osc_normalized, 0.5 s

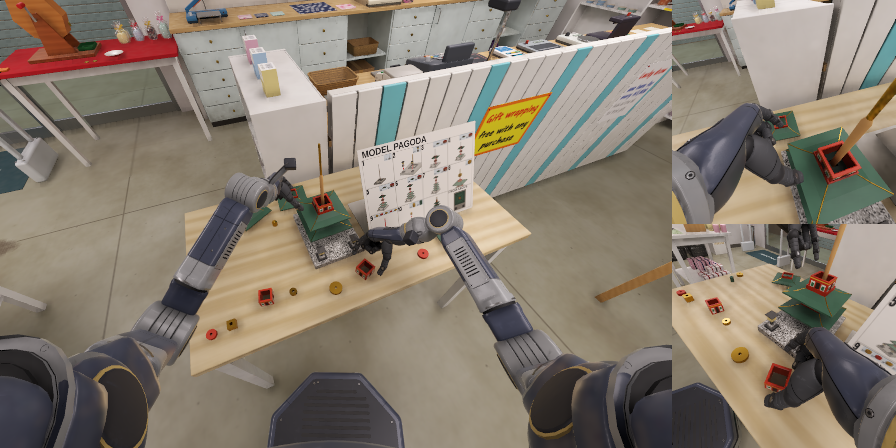R 459 -84 62, -37 34 -87, 68 73 0, 54, tips 15 -1 125, 15 94 126, 6 43 74, -10 41 66, -21 39 59. L 626 134 150, 23 -46 -86, -90 -44 -1, 55, tips 15 1 124, 15 -94 125, 6 -44 74, -10 -41 66, -21 -39 59. Base. Camera 109 1 680, 61 1 -79, 1 -100 0

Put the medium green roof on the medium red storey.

[0.001, 0.003, -0.003, 0.000, 0.000, 0.000, -0.14, 0.000, 0.000, 0.000, 0.000, 0.000, 0.000, 0.000, 0.000, 0.000, 0.000, 0.000, 0.000, 0.000, 0.000, 0.000, 0.168, 0.660, -0.235, 0.010, 0.019, 0.413, -0.14, 0.000, 0.000, 0.000, 0.000, 0.000, 0.000, 0.000, 0.000, 0.000, 0.000, 0.000, 0.000, 0.000, 0.000, 0.000, 0.000, 0.000, 0.000]
